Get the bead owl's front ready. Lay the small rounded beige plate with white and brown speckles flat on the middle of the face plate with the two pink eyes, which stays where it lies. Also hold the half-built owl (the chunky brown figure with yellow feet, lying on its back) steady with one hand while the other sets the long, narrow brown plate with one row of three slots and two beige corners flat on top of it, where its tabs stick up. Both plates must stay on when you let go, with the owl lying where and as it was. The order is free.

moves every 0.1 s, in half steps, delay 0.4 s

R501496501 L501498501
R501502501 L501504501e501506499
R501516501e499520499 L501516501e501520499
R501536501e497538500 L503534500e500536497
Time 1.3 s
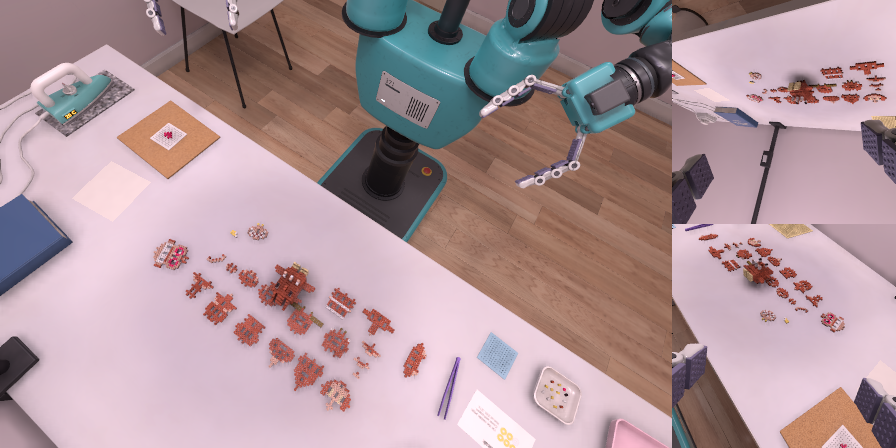C565 R443595390516560422402502482116e511495454 L572594330423559476553539424116e603493419

R501550501e496550498 L503548500e502548493
R501552501e497554500 L503552500e502554496
R503544500e503550500 L501544501e500552503
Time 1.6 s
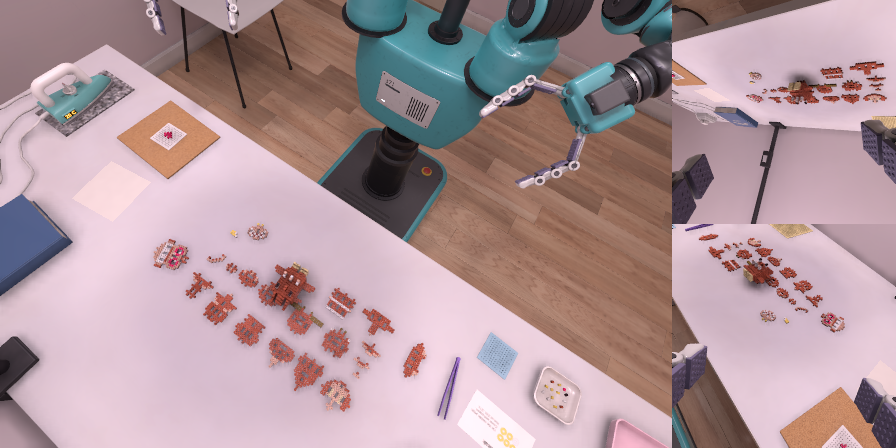C565 R443595390516560422402503482116e511496454 L572595330423559476553539425116e603494419

R503526500e504534502 L501528501e498536504
hold
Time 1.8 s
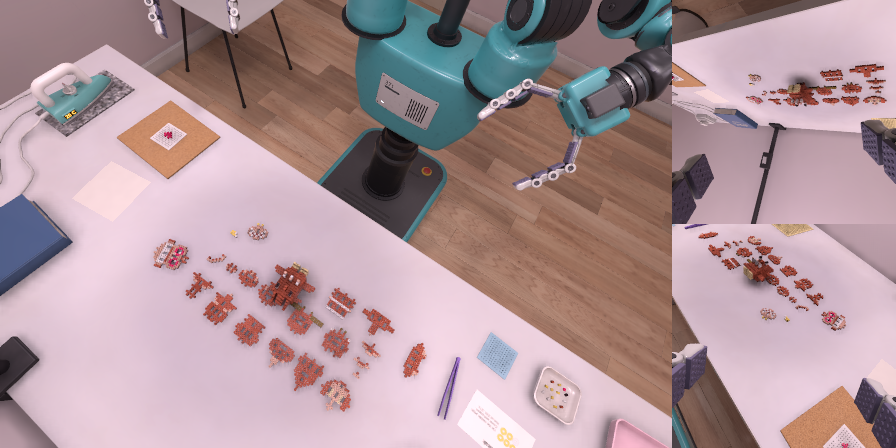C565 R442599390516560422402503482116e510500454 L572598330423559476553539425116e603497419

hold
R501498501
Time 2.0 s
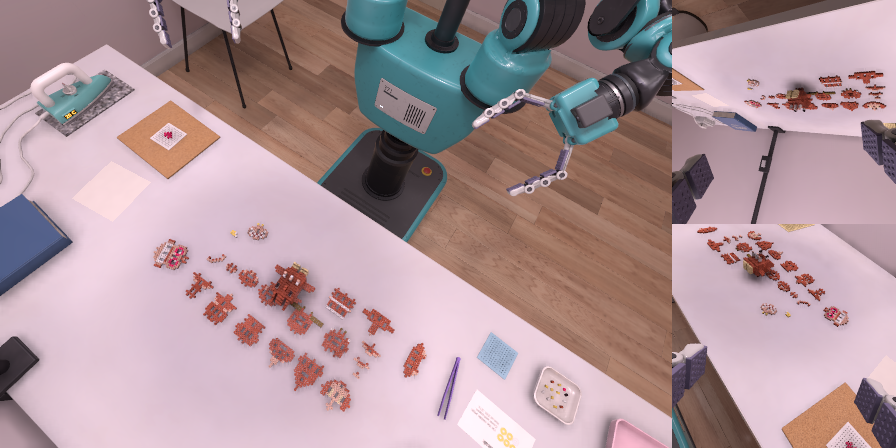C565 R442603390516560422402503482116e510504454 L572603330423559476553539425116e603502419

hold
hold
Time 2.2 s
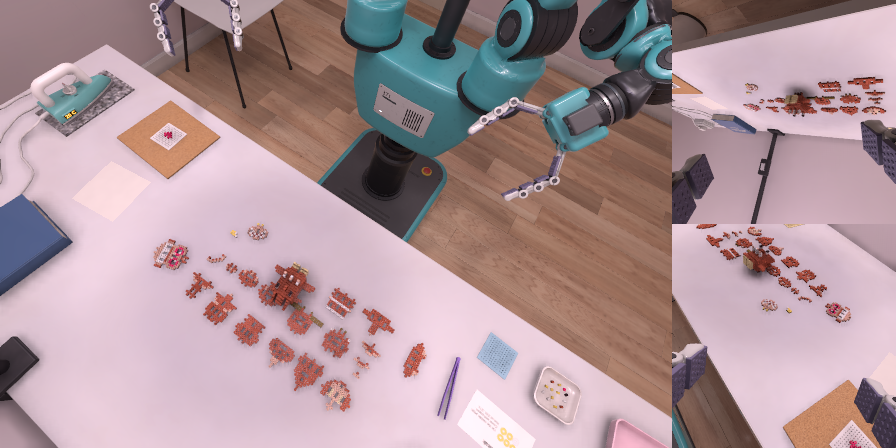C565 R443606390516560422402503482116e511506454 L572605330423559476553539425116e602504420

L482502500492512494500
L462508499485524486500
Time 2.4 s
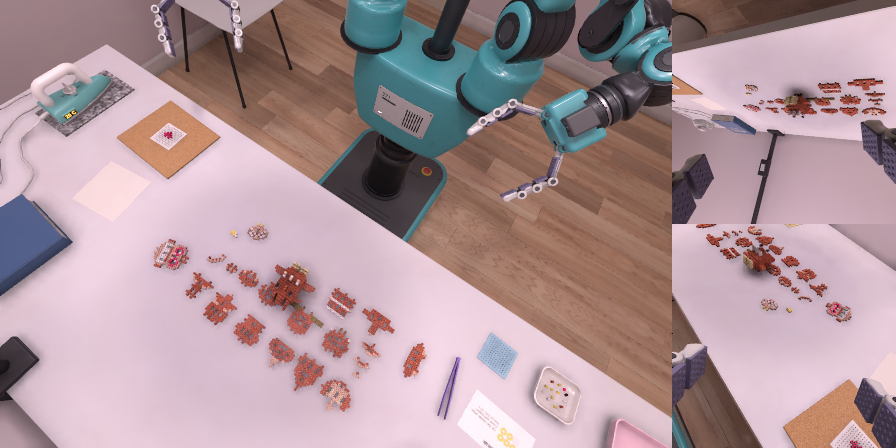C565 R443606390516560422402503482116e511506454 L572606330423559476553539425116e602504419

L445512499481536482500
L439512498480538481500
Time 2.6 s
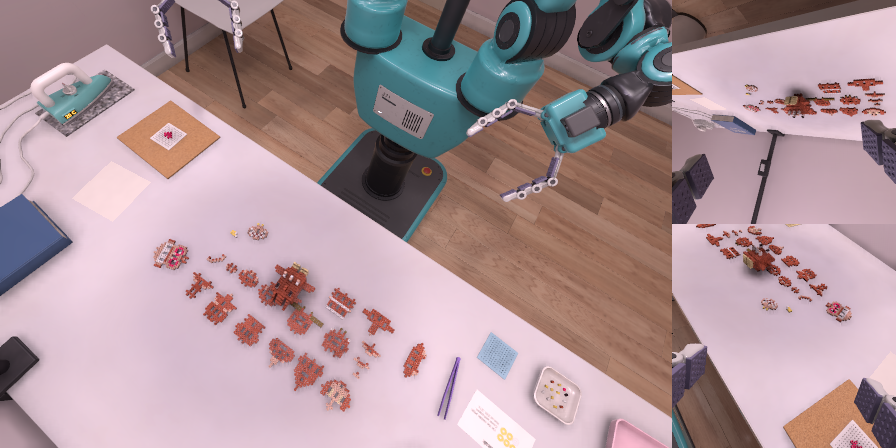C565 R443606390516560422402503482116e511506454 L572606330423559476553538424116e603504419

L439512498477538480500
L439512498477538480492
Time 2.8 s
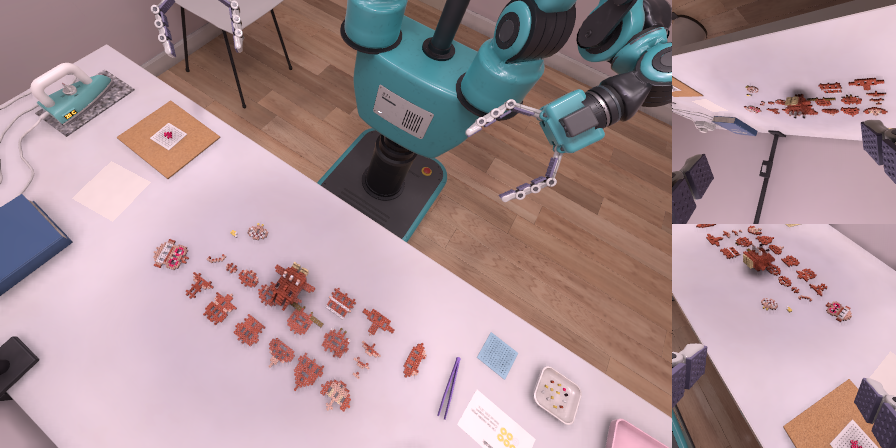C565 R443606390516560422402503482116e511506454 L570606330423560478550534421116e603504419

L439512498477538480500
L441514497477540480500
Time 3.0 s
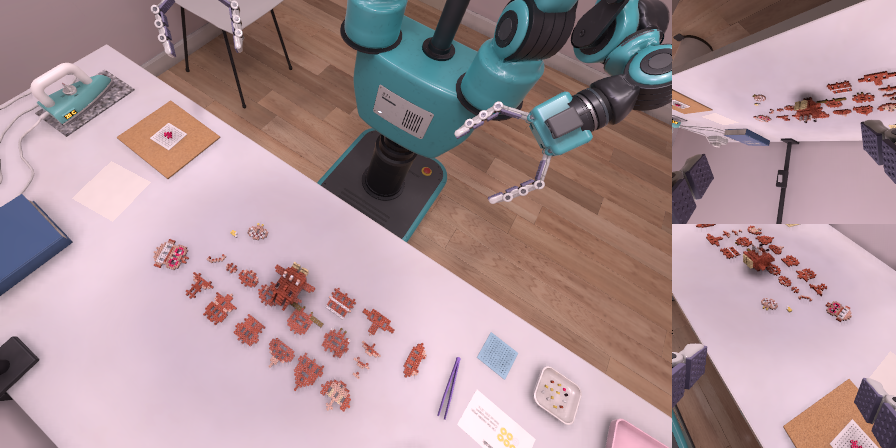C565 R442606390516560422402503482116e511506454 L563608329425564484541525412116e605504417

L441514497477540480500
L441514497477538480492
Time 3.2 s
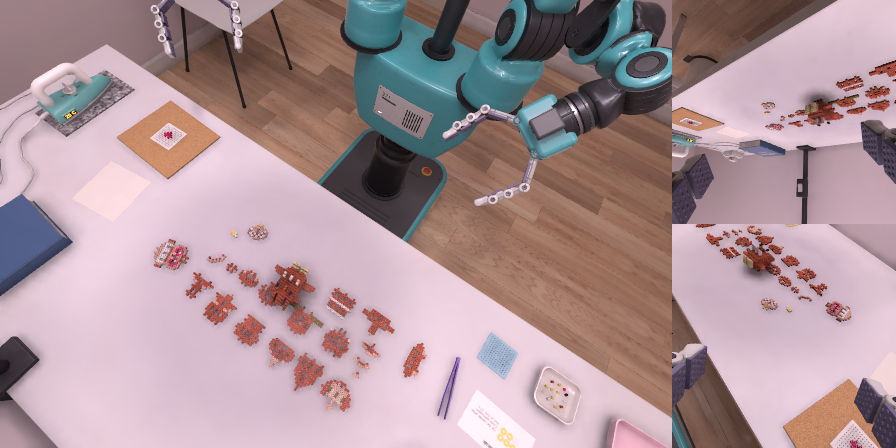C565 R443606390516560422402503482116e511506454 L559609329427567486534519408115e606504416

L439514498478538482500
L441514500478538482500
